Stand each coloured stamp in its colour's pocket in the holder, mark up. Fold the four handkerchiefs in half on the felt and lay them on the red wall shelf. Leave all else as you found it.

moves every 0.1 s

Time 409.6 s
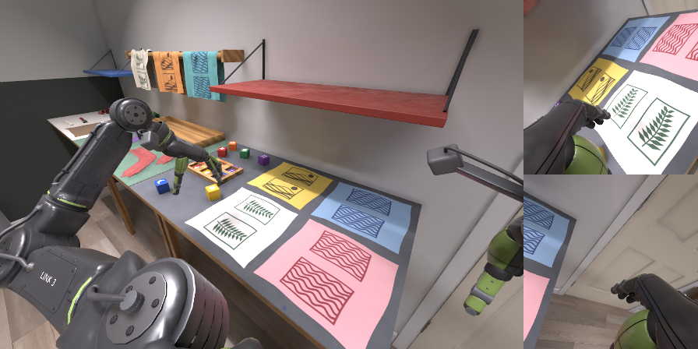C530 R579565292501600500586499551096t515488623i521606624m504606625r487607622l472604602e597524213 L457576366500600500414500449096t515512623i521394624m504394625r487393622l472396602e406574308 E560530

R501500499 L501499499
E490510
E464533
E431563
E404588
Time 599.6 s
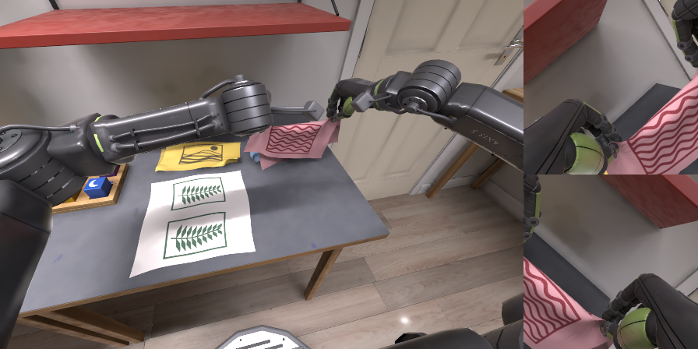C545 R548568372485591538465459584000t515543623i518557626m505554626r487548622l472550609e620553286 L499570363501592540498540409000t515452621i523442626m505441624r487447621l472445609e425546299 E488545

hold
hold
hold
hold
R499497499 L499496499
R499495499500500501500 L499494498
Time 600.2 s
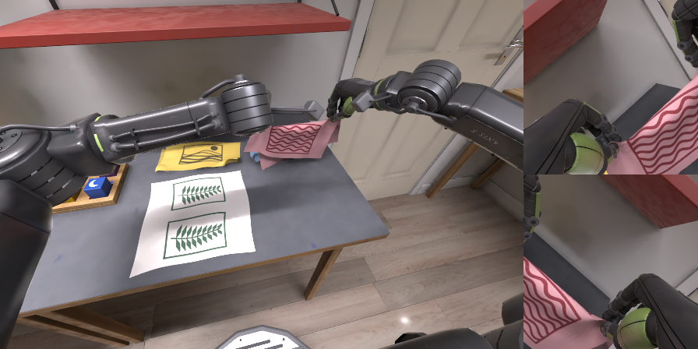C545 R548568372485591538465459584000t515543623i518557626m505554626r487548622l472550609e620553286 L499569363501592540498540409000t515452621i523442626m505441624r487447621l472445609e425546299 E488545

R499494497 L500494497
R500496496 L500495495500500501500
R500501493 L501499493
R501506491499500500500 L501505491
R502509489 L501509489
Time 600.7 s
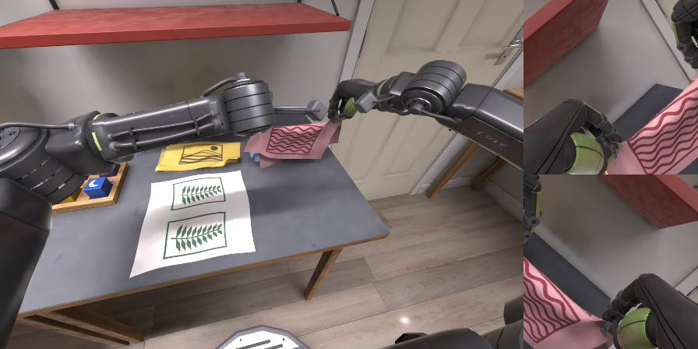C545 R548568370484591537465460585000t515543623i518557626m505554626r487548622l472550609e621553285 L500569360500592540497540408000t515452621i523442626m505441624r487447621l472445609e425546299 E488545

R501510489499500500500 L501510489499500500500
R501510489499500499500 L501511489498500500500
R501510489498500499500 L501511489
R501510488498500499500 L501510489498500500500
R502510488498500499500 L501510488498500500500
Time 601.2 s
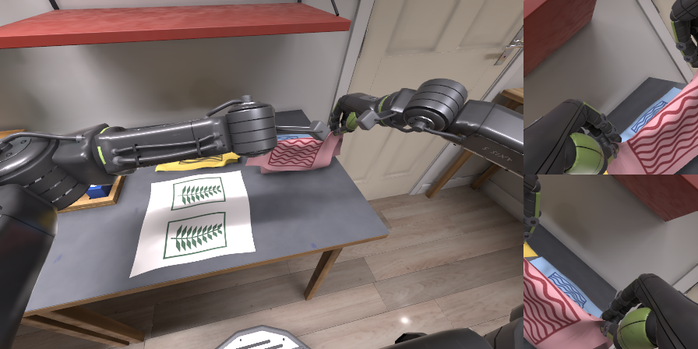C545 R549574364485593535465462586000t515543623i518557626m505554626r487548622l472550609e624554280 L501576355500593538497538407000t515452621i523442626m505441624r487447621l472445609e425549300 E488545

R502510488498500499500 L501510488497500500500
R501510489497500499500 L502510488497500500500
R501510489497500499500 L502509488498500500500
R501509488498500499500 L501509488498500500500e502503501
R501509488498500499500 L501510489497500500500e503501500
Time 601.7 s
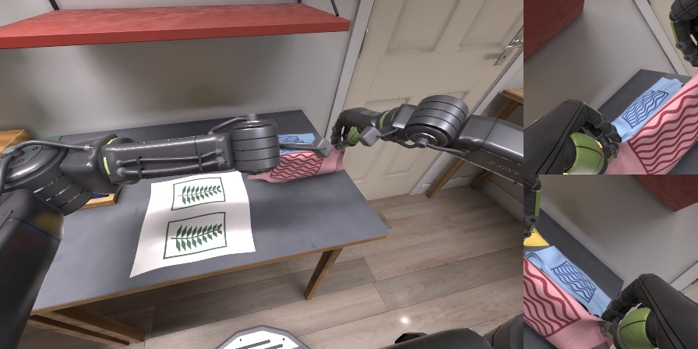C545 R551580359487594531464466587000t515543623i518557626m505554626r487548622l472550609e626554276 L502581349500594534497534406000t515452621i523442626m505441624r487447621l472445609e425552300 E488545

R502509488498500499500 L501510489497500500500
R502510488497499498500 L502510488497500500500
R501508488497500498500 L502508488497500500500
R501509488497500499500 L501509488497500500500
R501509488497500499500 L501509488497500500500
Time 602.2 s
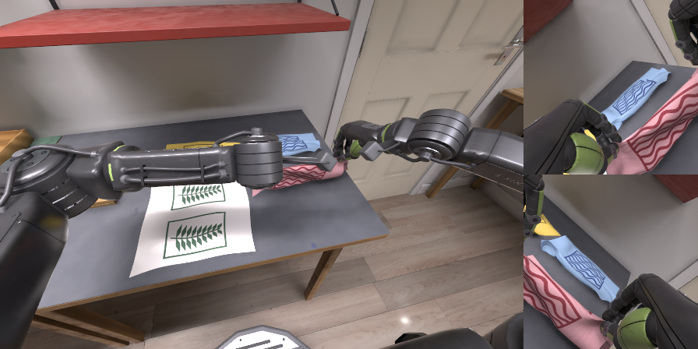C545 R552586352489596526463472589000t515543623i518557626m505554626r487548622l472550609e627554273 L503587343500596528497528404000t515452621i523442626m505441624r487447621l472445609e426554300 E488545

R502509488497500499500 L502510488496500500500
R502509488497500499500 L502510488496500500500
R501509488497500498500 L502509488497500500500
R501509488497500498500 L501508488497500500500
R501508488497500499500 L501508488497500500500
